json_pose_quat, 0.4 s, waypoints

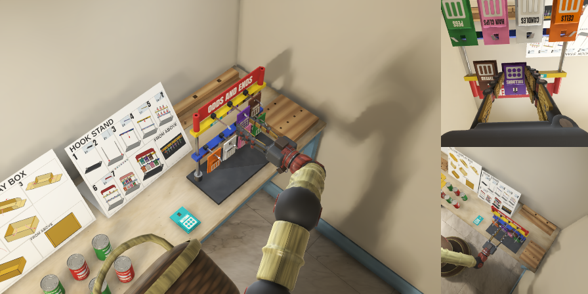R 644 -398 246, 98 22 1, -22 98 0, 50. Base. Camera -220 281 1481, 53 -35 -78, -54 -84 1
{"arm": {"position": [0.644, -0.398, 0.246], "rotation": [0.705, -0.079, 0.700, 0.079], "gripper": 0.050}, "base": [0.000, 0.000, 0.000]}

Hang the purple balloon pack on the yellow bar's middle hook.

{"arm": {"position": [0.655, -0.395, 0.245], "rotation": [0.705, -0.079, 0.700, 0.078], "gripper": 0.047}}
